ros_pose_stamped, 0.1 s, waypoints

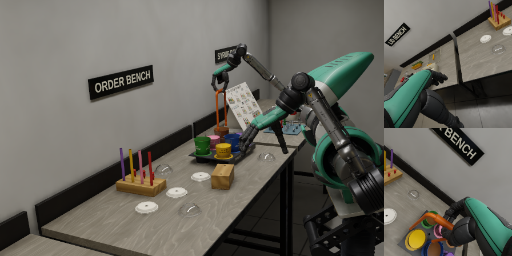R 521 -497 388, 1 1 -100, 95 -31 1, 13, tips 15 34 123, 23 62 124, 6 62 124, -10 43 55, -22 42 51. L 341 385 367, 0 0 -100, -100 0 0, 96, tips 15 12 123, 21 -106 124, 4 -106 125, -13 -107 122, -28 -104 102. Base. Camera 378 1559 751, 14 -96 -26, -99 -13 -5
right_pose: {position: {x: 0.5212, y: -0.4970, z: 0.3883}, orientation: {x: -0.808, y: -0.589, z: -0.007, w: 0.002}}
right_gripper: {position: 0.0129}
right_thumb: {thumb_x: 0.0152, thumb_y: 0.0344, thumb_z: 0.1231}
right_index: {index_x: 0.0233, index_y: 0.0622, index_z: 0.1244}
right_middle: {middle_x: 0.0060, middle_y: 0.0625, middle_z: 0.1244}
right_ring: {ring_x: -0.0104, ring_y: 0.0434, ring_z: 0.0555}
right_little: {little_x: -0.0221, little_y: 0.0422, little_z: 0.0506}
left_pose: {position: {x: 0.3411, y: 0.3854, z: 0.3670}, orientation: {x: 0.707, y: -0.707, z: 0.000, w: 0.000}}
left_gripper: {position: 0.0960}
left_thumb: {thumb_x: 0.0151, thumb_y: 0.0120, thumb_z: 0.1231}
left_index: {index_x: 0.0211, index_y: -0.1057, index_z: 0.1242}
left_middle: {middle_x: 0.0040, middle_y: -0.1062, middle_z: 0.1253}
left_ring: {ring_x: -0.0126, ring_y: -0.1069, ring_z: 0.1215}
left_little: {little_x: -0.0281, little_y: -0.1044, little_z: 0.1022}
base: {forward: 0.0000, left: 0.0000, turn_left: 0.000}

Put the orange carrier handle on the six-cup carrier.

right_pose: {position: {x: 0.5264, y: -0.5754, z: 0.3622}, orientation: {x: -0.822, y: -0.569, z: -0.007, w: -0.003}}
right_gripper: {position: 0.0000}
right_thumb: {thumb_x: 0.0162, thumb_y: 0.0471, thumb_z: 0.1184}
right_index: {index_x: 0.0227, index_y: 0.0559, index_z: 0.1225}
right_middle: {middle_x: 0.0062, middle_y: 0.0573, middle_z: 0.1222}
right_ring: {ring_x: -0.0106, ring_y: 0.0437, ring_z: 0.0553}
right_little: {little_x: -0.0213, little_y: 0.0412, little_z: 0.0515}
left_pose: {position: {x: 0.3409, y: 0.3851, z: 0.3665}, orientation: {x: 0.707, y: -0.707, z: 0.000, w: 0.000}}
base: {forward: -0.0002, left: -0.0003, turn_left: 0.000}
